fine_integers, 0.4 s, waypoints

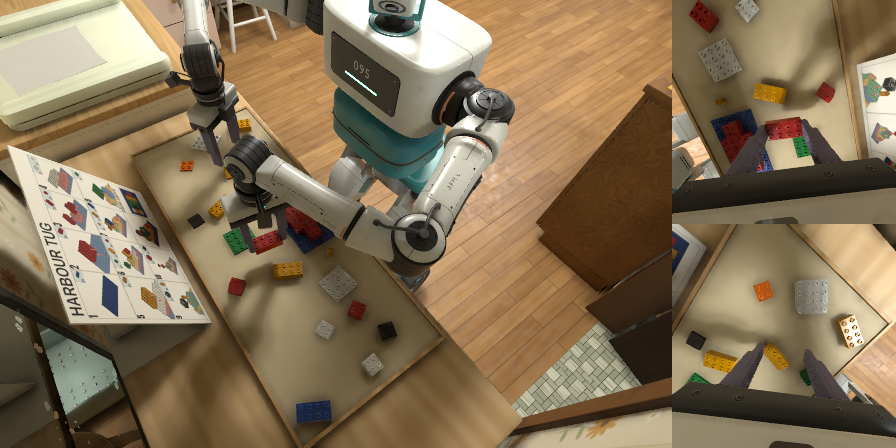R 394 -218 69, 0 1 -100, -89 -45 -1, 74. L 468 73 79, 1 0 -100, 98 -21 1, 63. Base. Camera 638 489 816, -36 -40 -84, -77 64 2
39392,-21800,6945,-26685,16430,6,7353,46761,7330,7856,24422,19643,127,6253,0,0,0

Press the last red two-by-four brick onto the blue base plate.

40629,-32254,6119,-28082,14066,34,7353,37786,-806,7910,23353,20987,-27,5274,-8,1,2
